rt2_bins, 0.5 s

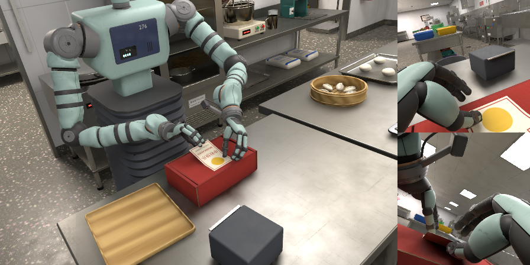R 504 -55 100, 84 26 -48, 54 -22 82, 18, tips 12 22 104, 18 53 105, 4 53 105. L 601 -24 90, 19 -61 -77, -97 -2 -22, 26, tips 12 -20 104, 18 -59 105, 3 -58 105. Base. Camera 1164 -509 591, -72 49 -49, 61 79 -10

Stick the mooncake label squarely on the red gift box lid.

0 128 128 128 128 128 128 203 129 130 128 128 128 128 128 128 128 128 126 130 128 128 128 174 128 128 128 128 128 128 128 128 128 128 128 128
